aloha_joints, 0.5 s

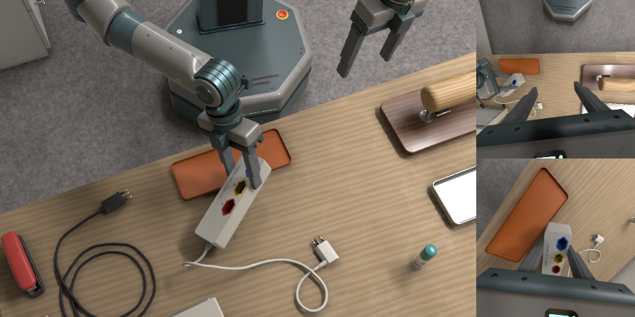R joints 86 25 -86 69 77 -70 94, 830 -150 888, 34 13 -93, 69 63 35, 58. L joints 113 22 -101 70 113 -87 64, 727 112 1092, 7 -14 -99, -29 95 -15, 95. Torso joints 643. Camera 1322 -265 2015, -43 9 -90, 20 98 0
[1.968, 0.381, -1.768, 1.213, 1.973, -1.511, 1.111, 0.74, 1.501, 0.444, -1.508, 1.213, 1.345, -1.227, 1.647, 0.45, 0.643]

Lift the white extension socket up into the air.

[1.942, 0.408, -1.776, 1.337, 1.987, -1.274, 1.518, 0.74, 1.513, 0.712, -1.468, 1.600, 1.504, -1.215, 1.084, 0.39, 0.641]
